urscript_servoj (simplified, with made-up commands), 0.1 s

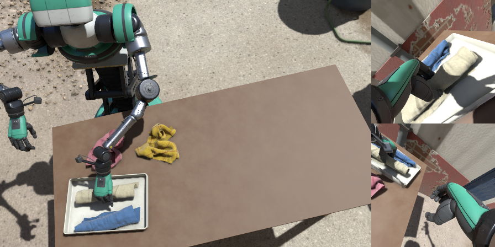R joints 101 74 -88 129 55 -68 61, 503 -228 995, 14 0 -99, 99 1 14, 40, tips 15 19 124, 21 74 125, 4 74 125, -13 74 122, -28 77 109. L joints 72 15 -67 59 32 -52 42, 719 52 840, 16 -3 -99, -98 13 -16, 26, tips 19 -15 125, 20 -58 126, 3 -54 127, -12 -52 122, -28 -89 109. Torso joints 230. Base. Camera 1007 488 2154, -42 -5 -91, 4 100 -7
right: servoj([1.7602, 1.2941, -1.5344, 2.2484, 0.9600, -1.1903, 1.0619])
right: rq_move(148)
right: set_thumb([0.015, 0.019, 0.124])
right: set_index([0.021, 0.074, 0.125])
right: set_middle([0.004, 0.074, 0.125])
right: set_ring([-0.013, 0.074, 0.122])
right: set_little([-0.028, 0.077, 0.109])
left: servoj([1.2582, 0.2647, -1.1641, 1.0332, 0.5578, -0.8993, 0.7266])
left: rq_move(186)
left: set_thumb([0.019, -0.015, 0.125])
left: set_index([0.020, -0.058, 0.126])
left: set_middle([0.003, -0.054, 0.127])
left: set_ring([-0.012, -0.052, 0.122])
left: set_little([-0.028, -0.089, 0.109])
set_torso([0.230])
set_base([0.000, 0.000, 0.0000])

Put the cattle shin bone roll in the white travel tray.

right: servoj([1.7614, 1.2946, -1.5335, 2.2493, 0.9611, -1.1915, 1.0615])
right: rq_move(149)
right: set_middle([0.004, 0.075, 0.125])
right: set_ring([-0.013, 0.075, 0.121])
left: servoj([1.2695, 0.2777, -1.1959, 1.0515, 0.5833, -0.9131, 0.7405])
left: rq_move(226)
left: set_thumb([0.017, -0.043, 0.119])
left: set_index([0.020, -0.044, 0.121])
left: set_middle([0.004, -0.044, 0.122])
left: set_ring([-0.012, -0.049, 0.121])
left: set_little([-0.028, -0.090, 0.109])
set_base([0.000, 0.000, 0.0001])
